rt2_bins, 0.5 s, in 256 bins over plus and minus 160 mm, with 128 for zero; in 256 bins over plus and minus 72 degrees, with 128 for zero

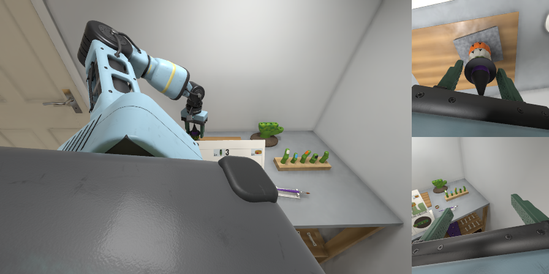R 435 -141 506, 70 64 -31, 71 -66 23, 110. L 206 670 164, -2 1 -100, -80 59 2, 63. Head 75 38. Camera 105 83 605, 20 76 -62, 97 -26 0

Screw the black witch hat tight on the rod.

0 128 128 128 128 128 128 0 129 128 138 128 128 128 69 128 128
